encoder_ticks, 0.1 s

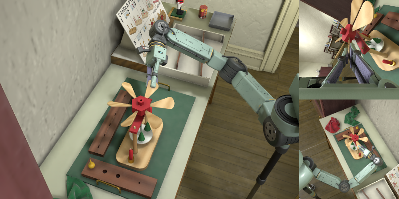R joints 72 80 -61 75 -36 100 -2, 700 -155 1036, 2 94 -33, 42 -31 -85, 2. Torso joints 605. Base. Camera 661 703 1910, 4 -66 -75, -100 -8 3
2868,2957,1356,2902,1643,3186,2023,2,605,0,0,2048

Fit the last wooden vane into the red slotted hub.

2961,2920,1360,3050,1614,3066,2104,0,605,0,0,2048
